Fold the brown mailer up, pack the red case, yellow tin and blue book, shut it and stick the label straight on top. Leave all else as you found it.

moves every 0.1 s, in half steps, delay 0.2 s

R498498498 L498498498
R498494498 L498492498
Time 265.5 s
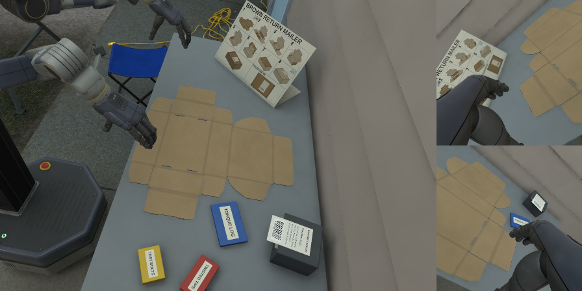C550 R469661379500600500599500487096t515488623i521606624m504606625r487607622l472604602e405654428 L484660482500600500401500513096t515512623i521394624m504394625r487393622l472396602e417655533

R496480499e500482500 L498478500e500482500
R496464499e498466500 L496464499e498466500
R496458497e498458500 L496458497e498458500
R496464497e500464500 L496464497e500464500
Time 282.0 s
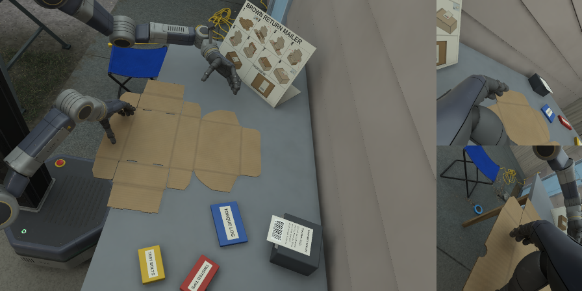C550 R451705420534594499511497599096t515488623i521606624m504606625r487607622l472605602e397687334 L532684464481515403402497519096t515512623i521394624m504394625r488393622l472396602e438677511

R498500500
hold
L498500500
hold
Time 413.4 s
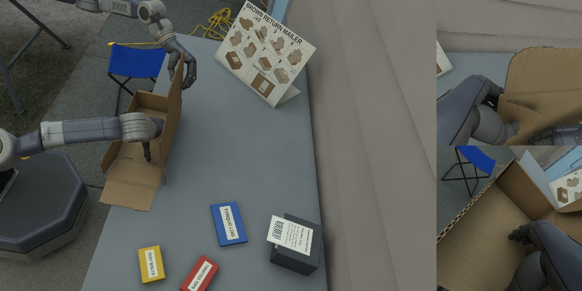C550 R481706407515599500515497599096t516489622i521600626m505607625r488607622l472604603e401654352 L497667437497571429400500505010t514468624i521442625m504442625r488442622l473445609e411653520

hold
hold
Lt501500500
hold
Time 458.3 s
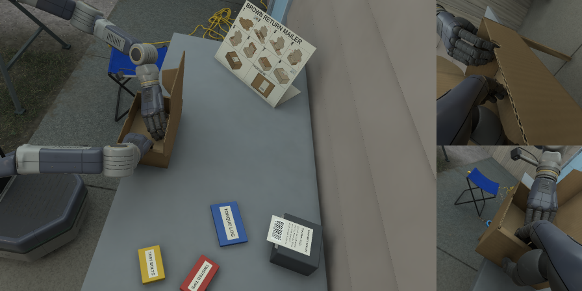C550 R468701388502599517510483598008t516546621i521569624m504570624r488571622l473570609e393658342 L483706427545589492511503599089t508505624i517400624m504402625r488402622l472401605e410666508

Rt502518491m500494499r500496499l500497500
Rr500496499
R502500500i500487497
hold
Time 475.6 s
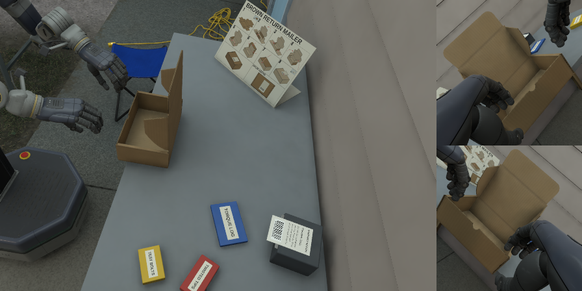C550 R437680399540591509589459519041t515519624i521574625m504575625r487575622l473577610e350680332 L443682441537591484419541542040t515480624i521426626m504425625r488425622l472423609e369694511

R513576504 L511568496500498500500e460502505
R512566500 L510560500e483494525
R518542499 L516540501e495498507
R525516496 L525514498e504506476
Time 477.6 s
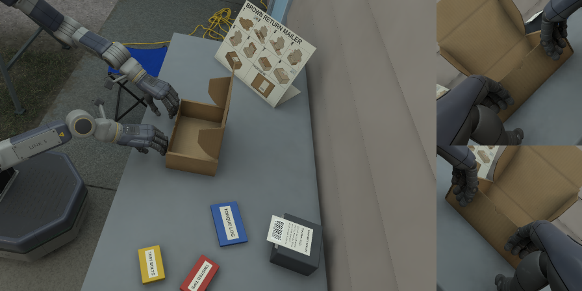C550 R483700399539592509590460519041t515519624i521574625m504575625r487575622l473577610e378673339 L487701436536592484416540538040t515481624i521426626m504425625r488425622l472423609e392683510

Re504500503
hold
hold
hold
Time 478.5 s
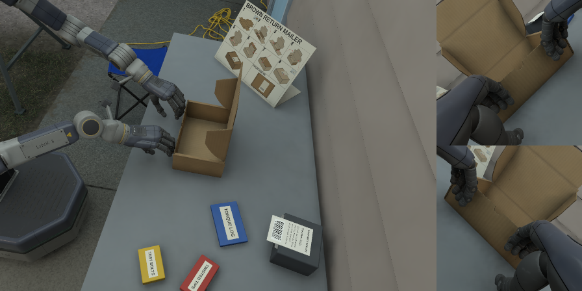C550 R486700399540591508589459518041t515519624i521574625m504575625r487575622l473577610e381671340 L491700436537591483417541538040t515481624i521426626m504425625r488425622l472423609e395681509

R483484495t500494500i500507500m500507500r500507500l500507500 L484484509
R468470488t500485500i500516500m500515500r500514500l500514499 L470470519
R465468482500502502500t500485500i500516500m500515500r500514500l500514499 L466468522
R472474477499504504500r500511500 L468472523502500502500
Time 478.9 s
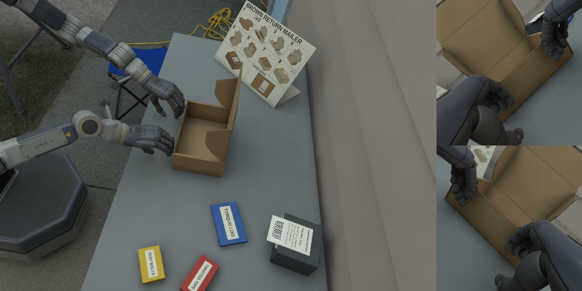C550 R486700399540591508589459518041t515519624i521574625m504575625r487575622l473577610e380671339 L490700436537591483417541538040t515481624i521426626m504425625r488425622l472423609e394682509

R482482464499508504500l500503499 L468480529e486498524
R491486450501512506500 L467486537501502504500
R492484430502518511500 L454484553503502507500
R490482411501522514500e487476469 L442478565503502507500
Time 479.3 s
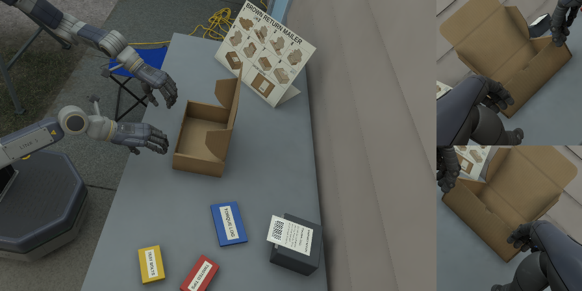C550 R479693393539592507591461515072t515504624i521591625m504590625r487591622l473591609e376671335 L482693442537592484416540538040t515481624i521426626m504425625r488425622l472423609e390683514

R487480402501524516500e488470467 L434476574504502509500
R488480398503524517500e489472470 L431476577504500509500
R490482399503526515500e488474474 L431478577504500509500
R490482397501526514500 L433478577504502511500
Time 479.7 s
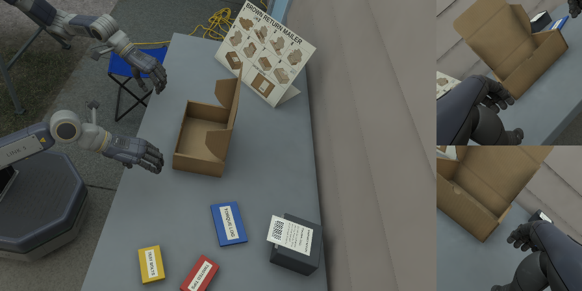C550 R477690374530595503595470500073t515503624i521591625m504591625r487592622l472593608e373666329 L471689456532594485415535540040t515481624i521426626m504425625r488425622l472423609e380684521

R490480397501526516500 L431478577504502511500
R488482398501526516500 L431476579504502509500e446494531
R488480398501526514500 L431476579504502509500e448490531
R488480396501526514500 L431478579504502511500e448488527
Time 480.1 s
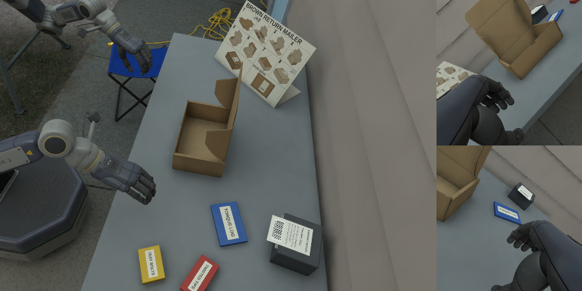C550 R475686351519598500596482481073t515503624i521591625m504591625r487592622l472593608e370661324 L456684472526596488413529541040t515481624i521426626m504425625r488425622l472423609e367685527

R490482399501524516500 L433478579504502511500e449486523
R491482403501524514500 L433476579504500509500e449484521
R490484419502520513500 L433476579504500509500e452486518
R492488440501514508500 L434478576504502509500e468500498
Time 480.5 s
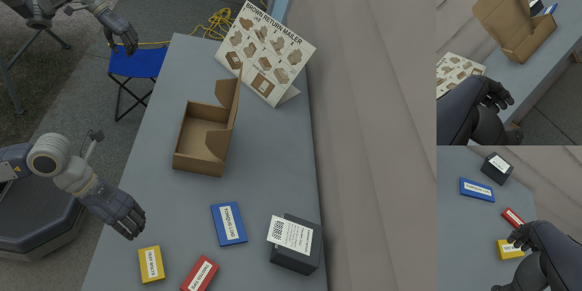C550 R472683329507600500592493462073t515503624i521591625m504591625r487592622l472593608e370654320 L441680489520598490412522543040t515481624i521426626m504425625r488425622l472423609e354684532

R496492467499508504500 L444482565504502509500e491512484
L459486549e498508487
L479492527501500504500
L492498511
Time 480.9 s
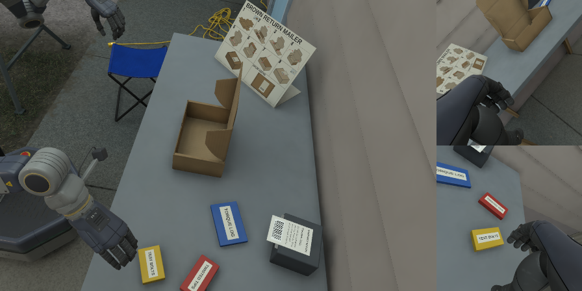C550 R470680315500600501588500452073t515503624i521591625m504591625r487592622l472593608e371650318 L427675505515599494412516544040t515481624i521426626m504425625r488425622l472423609e346684532

hold
hold
hold
B506500500
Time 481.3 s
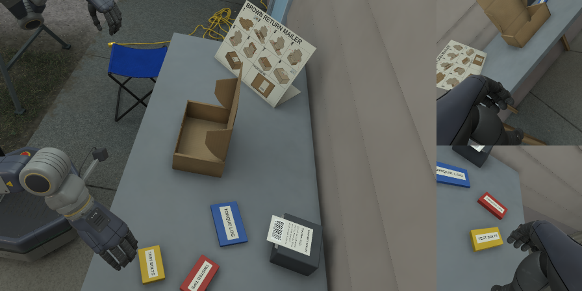C550 R470680315500600500588500452073t515503624i521591625m504591625r487592622l472593608e371649318 L425674509513599494411514544040t515481624i521426626m504425625r488425622l472423609e346685531

B517500500
B529499501
B539499501
B546499501
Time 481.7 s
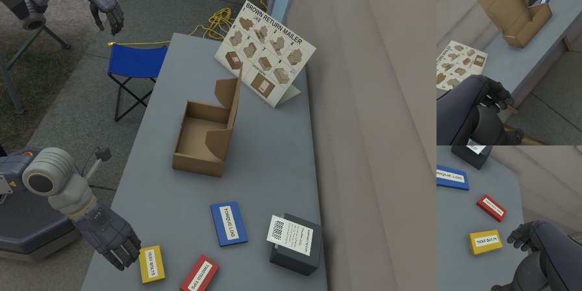C550 R474680315501600500588499452073t515503624i521591625m504591625r487592622l472593608e374649318 L428674508513599494411514544040t515481624i521426626m504425625r488425622l472423609e349684531

L502500498 B551499501
B554499501
B553499501
B549499501
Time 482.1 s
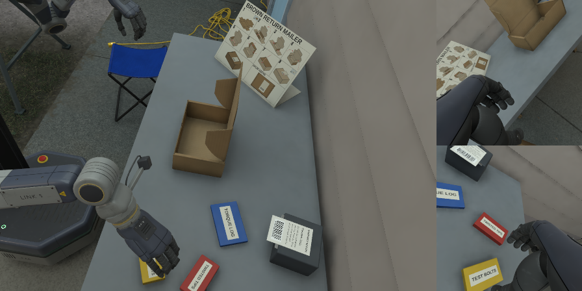C550 R493681313500600500588500452073t515503624i521591625m504591625r487592622l472593608e394649315 L447674506513599494411514544040t515481624i521426626m504425625r488425622l472423609e368684528

B544499501
B536499500
B525500500
B513500500
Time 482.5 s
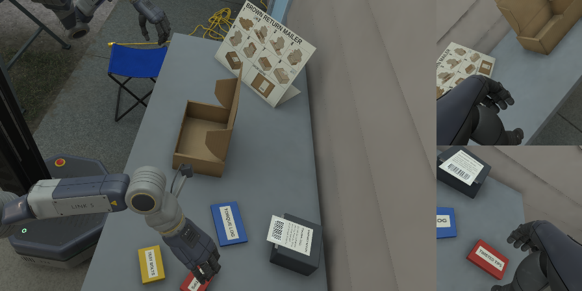C550 R515681310500600500588500453073t515503624i521591625m504591625r487592622l472593608e416649313 L468674503512599494411514543040t515481624i521426626m504425625r488425622l472423609e389684526

hold
hold
hold
hold
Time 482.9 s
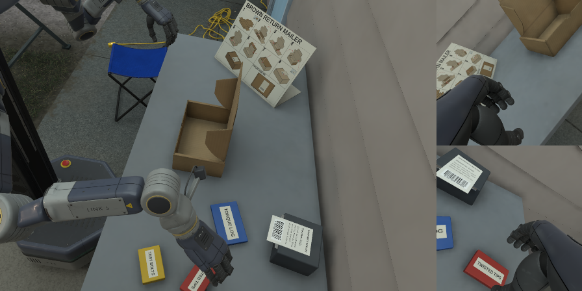C550 R522680309500600500588500453073t515503624i521591625m504591625r487592622l472593608e422650311 L475674502513599494411514543040t515481624i521426626m504425625r488425622l472423609e396684525

hold
hold
hold
hold
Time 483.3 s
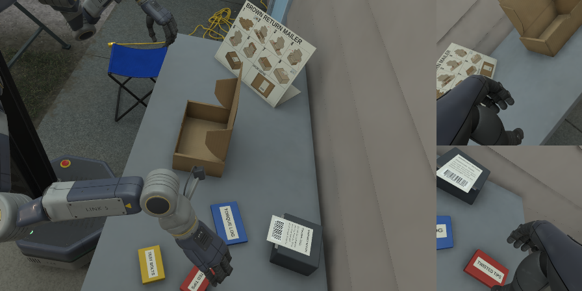C550 R522681309500600500588500452073t515503624i521591625m504591625r487592622l472593608e423649312 L475674502513599494411514543040t515481624i521426626m504425625r488425622l472423609e396684525

hold
hold
R501522496500502500500
R501546492500506500500
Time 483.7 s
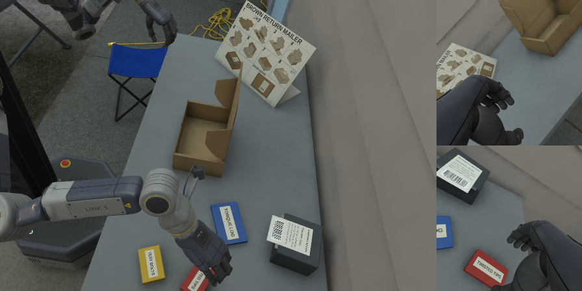C550 R522680309500600500588500452073t515503624i521591625m504591625r487592622l472593608e423649312 L475674502513599494411514543040t515481624i521426626m504425625r488425622l472423609e396684525

R501554492500508500500
R501550492500506500500
R499546494500504500500
R499544496
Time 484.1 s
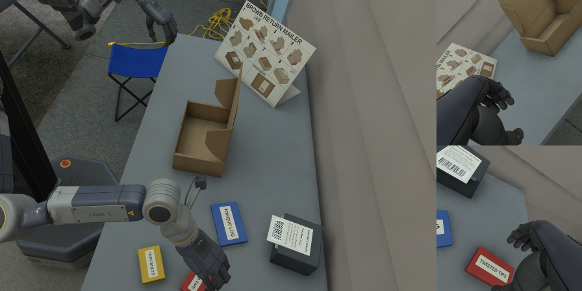C550 R522688308500600500586500449073t515503624i521591625m504591625r487592622l472593608e422653313 L475674502513599494411514543040t515481624i521426626m504425625r488425622l472423609e396684525

R498546498498502500500e497514506
R498548500
R498540500
R498530502
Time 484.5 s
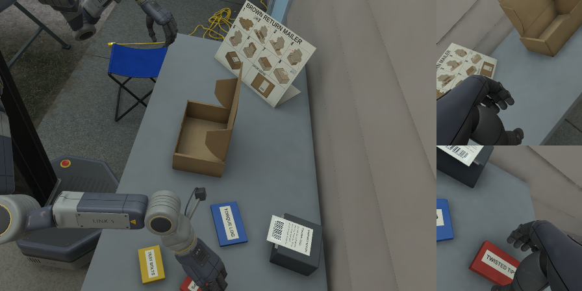C550 R523700307500600500585500447073t515503624i521591625m504591625r487592622l472593608e422657315 L475674502513599494411514543040t515481624i521426626m504425625r488425622l472423609e396684525

R498516502
hold
hold
hold
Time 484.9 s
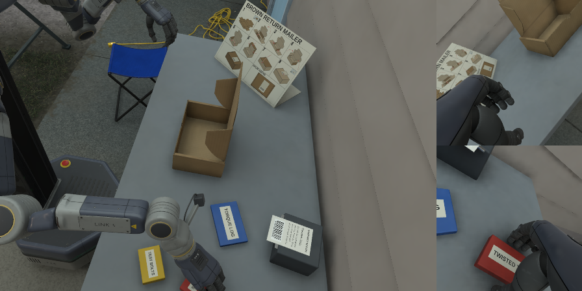C550 R523706307500600500585500447073t515503624i521591625m504591625r487592622l472593608e421660316 L475674502513599494411514543040t515481624i521426626m504425625r488425622l472423609e396684525

hold
hold
R498496500
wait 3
Rt500511500i500491500m500492500r500492500l500492501
Rt500514500i500488500m500488500r500489500l500488501
Rt500513500i500488500m500488500r500489500l500488501
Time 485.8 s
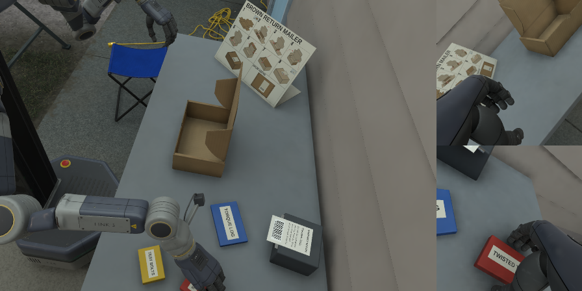C550 R523705307500600500585500447073t515503624i521591625m504590625r487591622l472593608e421660316 L475674502513599494411514543040t515481624i521426626m504425625r488425622l472423609e396684525

Rt500502500i500499500m500500499l500496500
Rt500506500i500499500m500501500r500497500l500499500
Rt501513499i500496500m500500499
Rt501517498i500493500m500497500r500497499
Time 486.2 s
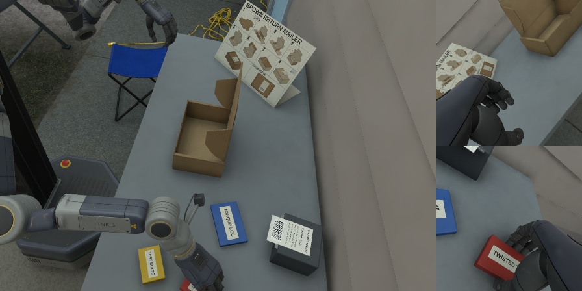C550 R523705307500600500585500447054t515513624i521581625m504582625r487581622l473581609e421660316 L475674502513599494411514543040t515481624i521426626m504425625r488425622l472423609e396684525

hold
Rt500516498i500489499m500494500l500497500
Rm500494499
Rt500516497
Rt500517497
hold
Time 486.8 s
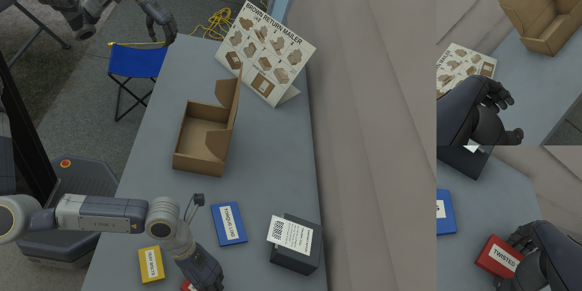C550 R523705307500600500585500447050t516516624i521581626m504581625r487581621l473578609e421660316 L475674502513599494411514543040t515481624i521426626m504425625r488425622l472423609e396684525

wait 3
R498492502
R498480502
R498466500
R498456500
R498438500e508472489
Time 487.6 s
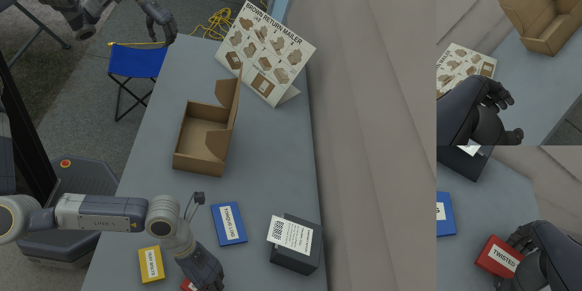C550 R523703307500600500585500447050t516516624i521581626m504581625r487580621l473578609e421660316 L475674502513599494411514543040t515481624i521426626m504425625r488425622l472423609e396684525

R498416502e511458486
R494406513500498500500e511458486
R485412538502494500500e506468489
R476436565502492500500t499517497r501497500e499482492
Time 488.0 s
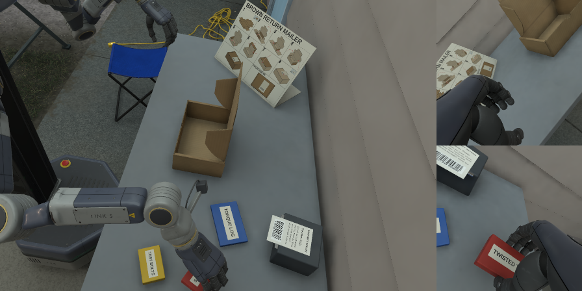C550 R523688307500600500585500447050t516516624i521581626m504581625r487580621l473578609e422654314 L475674502513599494411514544040t515481624i521426626m504425625r488425622l472423609e396684525

R468468586500490500500e496498497
R464492599500488500500e495512503
R464500601500486500500e499516506
R464500601500486502500e503514507
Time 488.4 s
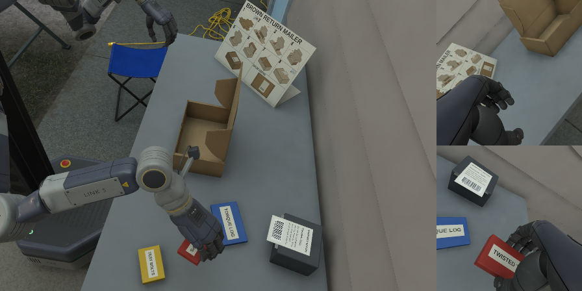C550 R517677322500600500588500453050t515516624i521581626m504581625r488581622l473578609e422650312 L475674502513599494411514543040t515481624i521426626m504425625r488425622l472423609e396684525

R463500603500486502500e512512512
R463498603502486500500e516510513
R464498601502488500500e522508516
R464500601500488502500e529506519
